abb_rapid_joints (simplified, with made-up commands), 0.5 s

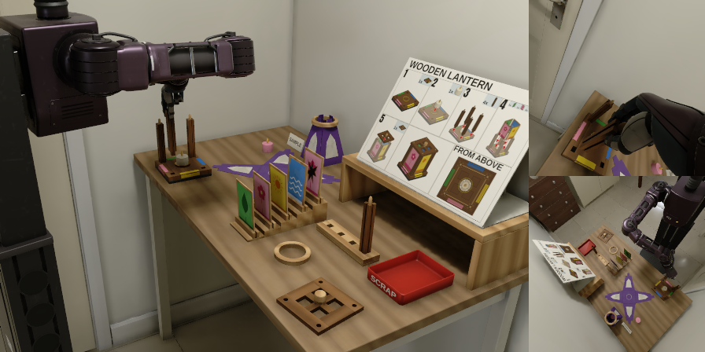R joints 88 6 -103 100 -114 43 -148, 400 191 1015, 0 2 -100, 28 96 2, 15, tips 12 25 105, 21 52 106, 6 53 105, -8 34 51, -17 32 46. Torso joints 760. Base. Camera -300 -1135 1512, 56 71 -42, 79 -62 1
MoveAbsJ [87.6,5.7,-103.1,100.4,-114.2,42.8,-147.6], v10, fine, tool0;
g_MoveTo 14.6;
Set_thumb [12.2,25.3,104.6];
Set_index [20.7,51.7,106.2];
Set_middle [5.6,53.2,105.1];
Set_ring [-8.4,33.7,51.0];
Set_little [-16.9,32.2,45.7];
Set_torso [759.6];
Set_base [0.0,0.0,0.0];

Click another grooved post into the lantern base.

MoveAbsJ [82.3,3.4,-107.5,93.7,-113.3,36.1,-158.0], v150, fine, tool0;
g_MoveTo 0.2;
Set_thumb [14.5,43.9,98.6];
Set_index [18.6,41.2,102.8];
Set_middle [4.9,46.1,101.4];
Set_ring [-8.6,33.9,51.2];
Set_little [-16.7,32.8,46.3];
Set_base [0.1,0.2,0.0];
